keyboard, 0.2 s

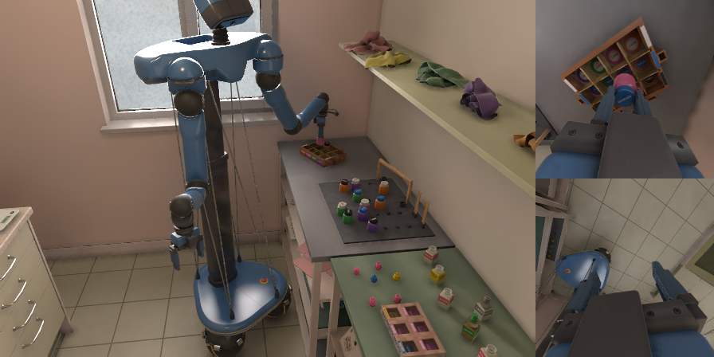R -306 955 1079, 0 100 -7, -70 -5 -71, 94. L 301 949 2164, 1 100 -1, 15 1 99, 35. Base. Camera 1947, -1 50 87, 100 2 0

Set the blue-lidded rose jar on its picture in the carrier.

L> a1 f10 x35
